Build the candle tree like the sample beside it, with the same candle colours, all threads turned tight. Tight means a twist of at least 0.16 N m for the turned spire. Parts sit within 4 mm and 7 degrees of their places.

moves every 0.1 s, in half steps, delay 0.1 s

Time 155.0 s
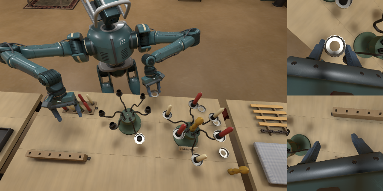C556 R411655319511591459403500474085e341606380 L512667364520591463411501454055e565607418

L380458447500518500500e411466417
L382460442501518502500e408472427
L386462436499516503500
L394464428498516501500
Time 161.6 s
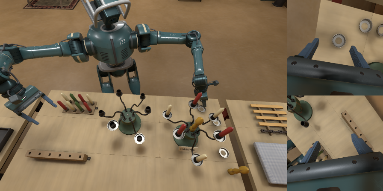C556 R394637315537591479452500412085e334611386 L604692367542591497492501400085e580625442

L507548486
L499526492500500500500
hold
hold
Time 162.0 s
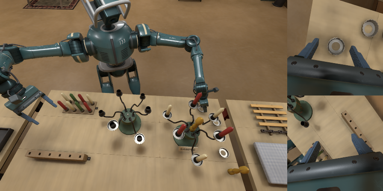C556 R394637315537591479452500412085e334611386 L607702364542591498494500400085e579629436

hold
L498516494
L496532491500500500495
L496536491
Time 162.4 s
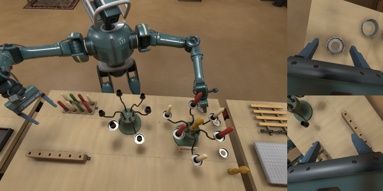C556 R393637315537591479452500412085e334611386 L607704363542591498494500400085e579629435

L498532494500500500465
L497522499
L500512500
hold
